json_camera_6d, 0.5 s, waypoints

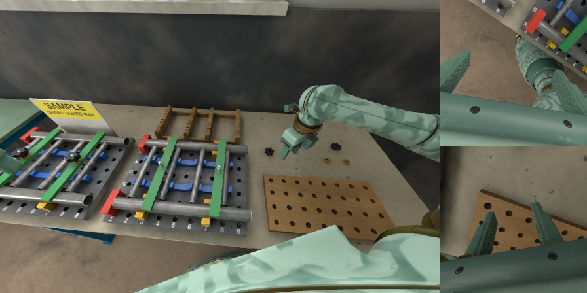R 243 23 519, -1 63 78, 87 -38 32, 48. L -393 41 222, 1 63 77, 97 -21 16, 110. Base. Head -15 51. Camera 525, 0 -63 -77
{"right": {"position": [0.243, 0.023, 0.519], "rotation": [-0.496, -0.678, 0.542, 0.868, -0.380, 0.318], "gripper": 0.048}, "left": {"position": [-0.393, 0.041, 0.222], "rotation": [-0.260, -0.745, 0.615, 0.965, -0.207, 0.158], "gripper": 0.110}, "base": [0.000, 0.000, 0.000], "head": [-0.261, 0.883]}

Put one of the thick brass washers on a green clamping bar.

{"right": {"position": [0.434, 0.011, 0.574], "rotation": [-0.844, -0.419, 0.336, 0.537, -0.656, 0.530], "gripper": 0.048}, "left": {"position": [-0.393, 0.041, 0.222], "rotation": [-0.260, -0.744, 0.615, 0.965, -0.206, 0.160], "gripper": 0.110}, "base": [0.000, 0.000, 0.000], "head": [-0.261, 0.883]}
